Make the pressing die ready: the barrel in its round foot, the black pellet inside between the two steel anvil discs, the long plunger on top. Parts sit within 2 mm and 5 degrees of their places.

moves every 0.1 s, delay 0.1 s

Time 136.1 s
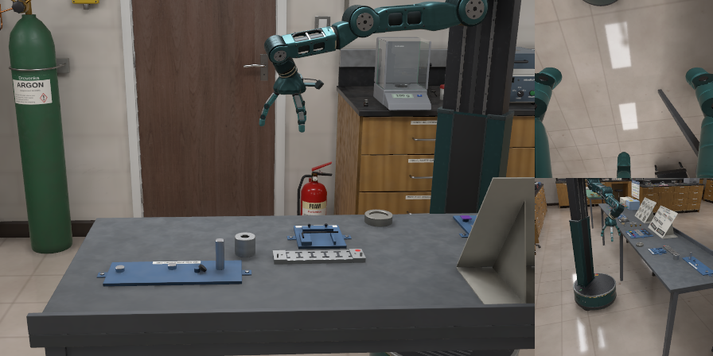C517 R519606748500600500443500418148t500416653i573542653m427542653e570528747

hold
B500500497
B500500488
B500500475
B500500461
R499500502 B500500450
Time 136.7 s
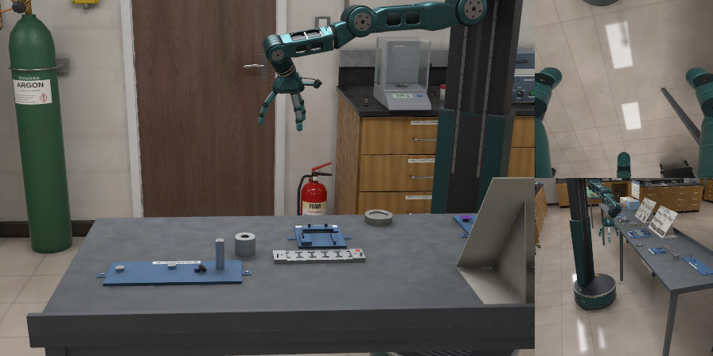C517 R517606755500600500439500421148t500416653i573542653m427542653e569528750

R499500503 B500500441
B500500433
B500500428
R501500500 B500500424
B500500422
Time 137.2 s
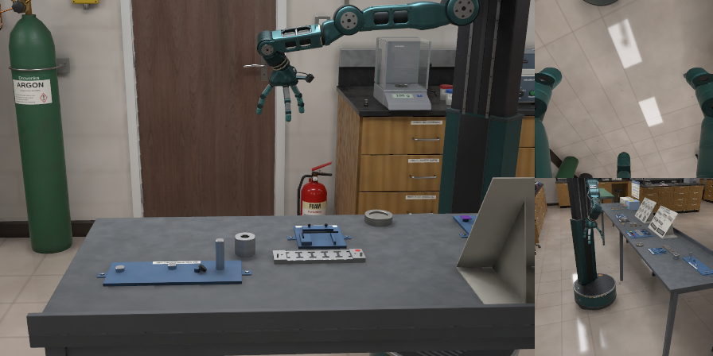C517 R515606791500600500422500438148t500416653i573542653m427542653e564529772

B500500421
B500500423
B500500428
B500500435
B500500443
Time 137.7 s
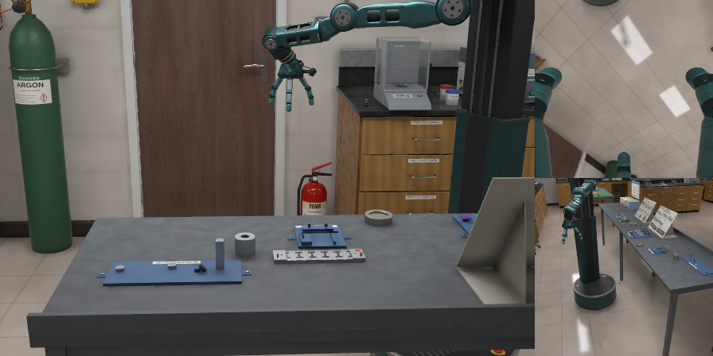C517 R524606832500600500408500462148t500416653i573542653m427542653e566528801

B500500453
B500500464
R499500499 B500500477
R499500498 B500500489
R499500497 B502500498
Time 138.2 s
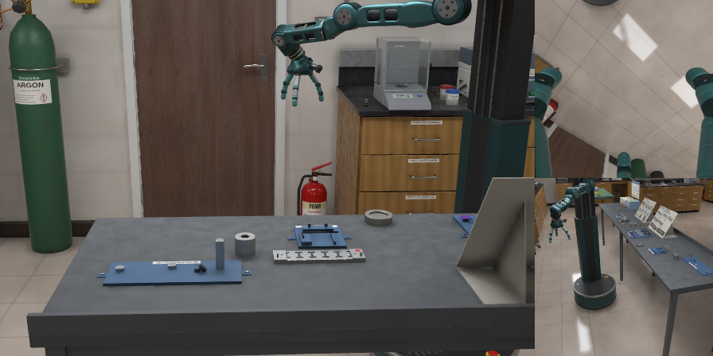C517 R532606851500600500403500475148t500416653i573542653m427542653e570529816

B507500501
B513500501
B520500500
B526500500
R498501500 B532500500
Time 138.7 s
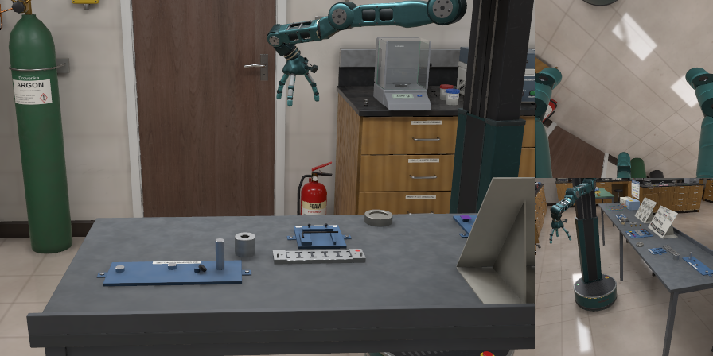C517 R525605849500600500403500475148t500416653i573542653m427542653e563529814

B537500500
B542500500
B547500500
B552500500
B556500499
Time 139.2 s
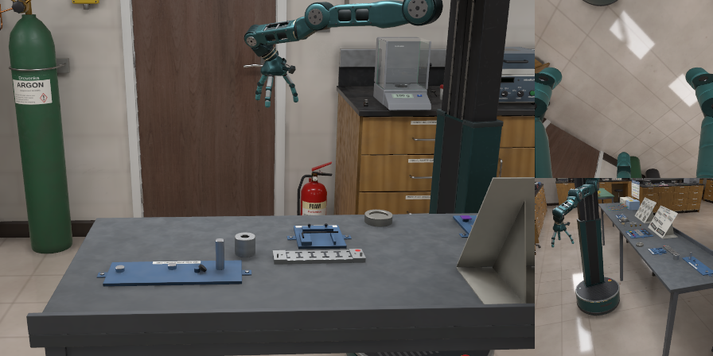C517 R505605844500600500403500475148t500416653i573542653m427542653e546529810

B560500499
B563500499
B567500500
B570500500
B572500499
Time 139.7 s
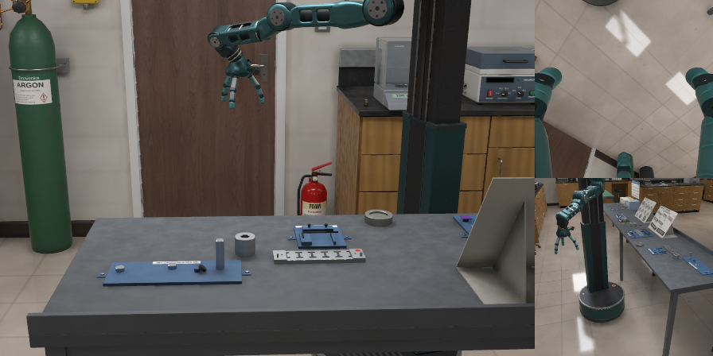C517 R469605835500600500403500475148t500416653i573542653m427542653e507529800

B573500499
B574500499
B576500500
B575500499
B574500499
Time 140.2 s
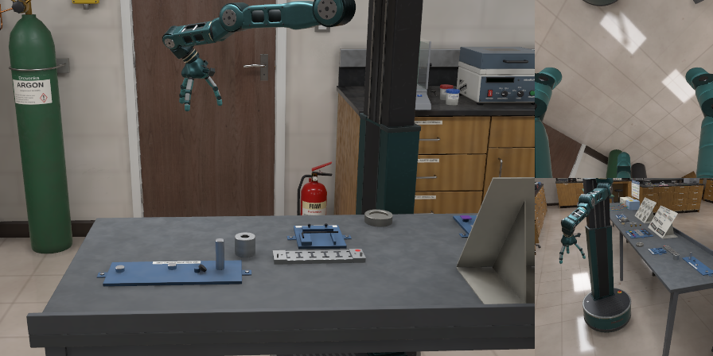C517 R434606826500600500403500475148t500416653i573542653m427542653e476529793

B574500499
B573500500
B571500500
B569500500
B566500499
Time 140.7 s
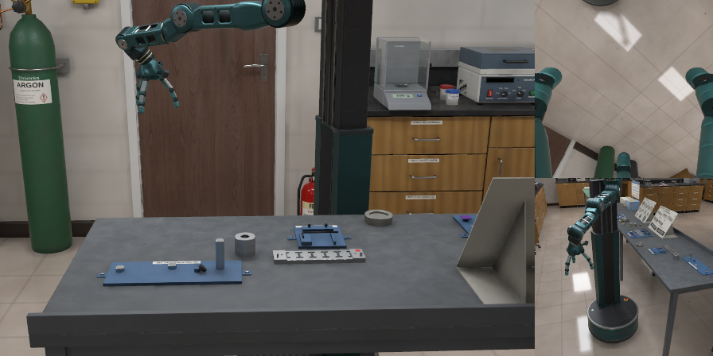C517 R397606817500600500403500476148t500416653i573542653m427542653e438529783

B563500499
B558500499
B554500500
B550500500
B546500500
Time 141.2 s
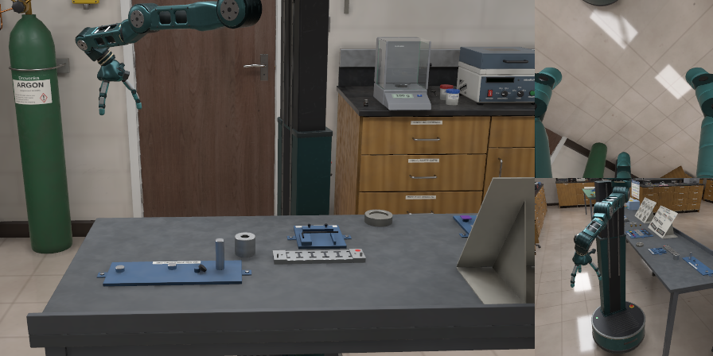C517 R363606809500600500403500476148t500416653i573542653m427542653e402529774

B541500500
B535500500
B529500500
B523500499
B517500499
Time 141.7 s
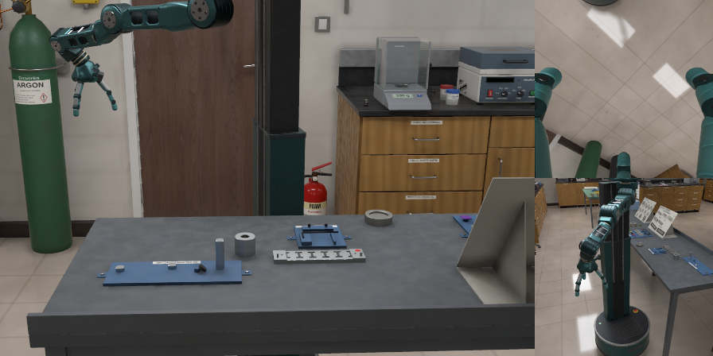C517 R346606805500600500403500476148t500416653i573542653m427542653e384529770

B511500500
B506500500
B502500503
B500500509
B499500518
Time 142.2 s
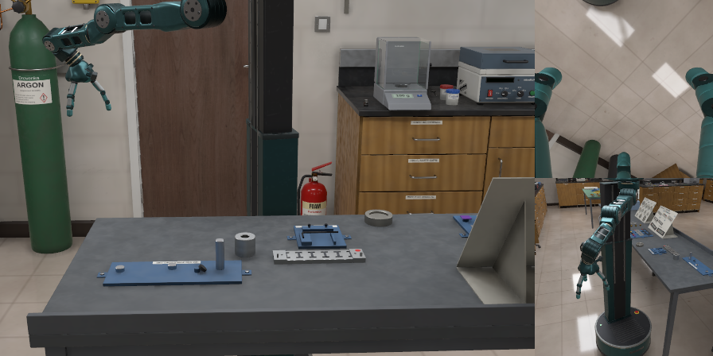C517 R343606803500600500403500476148t500416653i573542653m427542653e381529769

B499500527
R499500498 B500500535
B500500541
B500500548
B500500554
